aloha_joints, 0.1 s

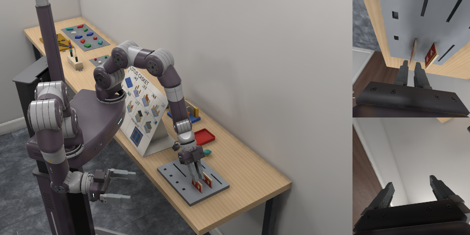R joints 62 21 45 125 -76 -89 -8, 370 -311 276, 97 24 -7, -24 97 6, 94. L joints -14 42 33 91 -42 -18 19, 503 27 64, 39 -31 -87, 62 78 0, 20. Torso joints 839. Base. Camera 864 -1217 1238, -28 78 -56, 95 32 -2
[-0.251, 0.730, 0.577, 1.591, -0.733, -0.314, 0.336, 0.21, 1.084, 0.374, 0.792, 2.175, -1.321, -1.548, -0.139, 1.00, 0.839, 0.000, 0.000, 0.000]

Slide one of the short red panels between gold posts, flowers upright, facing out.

[-0.254, 0.763, 0.599, 1.546, -0.697, -0.324, 0.301, 0.21, 1.086, 0.373, 0.793, 2.176, -1.324, -1.548, -0.140, 1.00, 0.839, 0.000, 0.000, 0.000]
